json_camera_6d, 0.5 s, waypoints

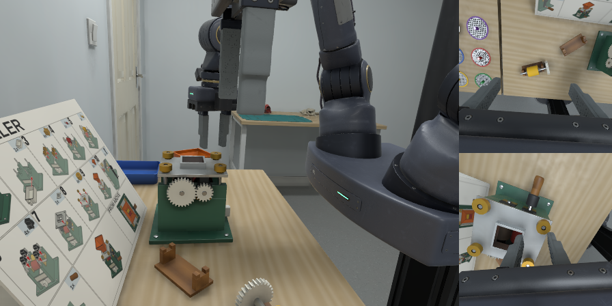R -37 -25 670, -6 96 27, 84 -10 53, 38. L 7 -58 283, -6 96 27, -15 -28 95, 110. Base. Camera 345, 6 -96 -27
{"right": {"position": [-0.037, -0.025, 0.670], "rotation": [-0.539, -0.265, 0.800, 0.840, -0.097, 0.534], "gripper": 0.038}, "left": {"position": [0.007, -0.058, 0.283], "rotation": [-0.987, -0.014, -0.160, -0.150, -0.275, 0.950], "gripper": 0.110}, "base": [0.000, 0.000, 0.000]}

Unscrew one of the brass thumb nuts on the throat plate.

{"right": {"position": [-0.017, 0.005, 0.603], "rotation": [-0.536, -0.262, 0.802, 0.842, -0.096, 0.531], "gripper": 0.038}, "left": {"position": [0.008, -0.058, 0.283], "rotation": [-0.987, -0.015, -0.160, -0.150, -0.275, 0.950], "gripper": 0.110}, "base": [0.000, 0.001, 0.000]}
